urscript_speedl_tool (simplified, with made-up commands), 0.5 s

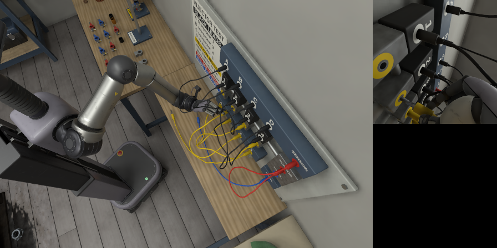R 72 756 355, 86 30 -42, 18 -94 -30, 3, tips 13 29 104, 14 51 105, 6 38 54, -8 36 48. Base. Camera 1819, -8 92 38, 100 8 0

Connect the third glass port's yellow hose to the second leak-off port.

speedl(in_tool([0.013, -0.006, 0.007, -0.30, -0.01, -0.21]), a=5)
rq_move(255)
set_thumb([0.000, 0.014, -0.004])
set_index([0.000, -0.014, -0.007])
set_middle([0.000, 0.000, 0.000])
set_ring([0.000, 0.000, 0.000])
set_base([0.000, 0.000, 0.000])
